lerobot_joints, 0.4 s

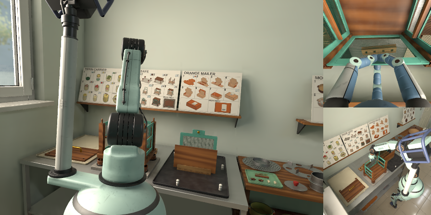R joints -22 25 91 -7 49 -34, 529 195 263, 17 0 -99, 50 86 9, 0, tips 0 -6 145, 5 3 145, -11 7 146. Torso joints 307. Base. Camera -627 -283 533, 96 25 -14, 26 -97 5
{"j1.pos": -21.8, "j2.pos": 25.2, "j3.pos": 91.4, "j4.pos": -7.1, "j5.pos": 49.2, "j6.pos": -33.7, "grip.pos": 0, "thumb_x.pos": 0.0, "thumb_y.pos": -5.8, "thumb_z.pos": 145.1, "index_x.pos": 5.4, "index_y.pos": 2.8, "index_z.pos": 145.2, "middle_x.pos": -10.6, "middle_y.pos": 6.6, "middle_z.pos": 146.2, "t1.pos": 307.4, "forward.pos": 0.0, "left.pos": 0.0, "turn_left.pos": 0.0}

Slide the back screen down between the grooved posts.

{"j1.pos": -21.8, "j2.pos": 25.1, "j3.pos": 91.5, "j4.pos": -7.1, "j5.pos": 49.1, "j6.pos": -33.8, "grip.pos": 0, "thumb_x.pos": 0.0, "thumb_y.pos": -6.9, "thumb_z.pos": 145.2, "index_x.pos": 6.4, "index_y.pos": 2.8, "index_z.pos": 145.2, "middle_x.pos": -11.7, "middle_y.pos": 6.7, "middle_z.pos": 146.3, "t1.pos": 307.5, "forward.pos": 0.0, "left.pos": 0.2, "turn_left.pos": 0.0}
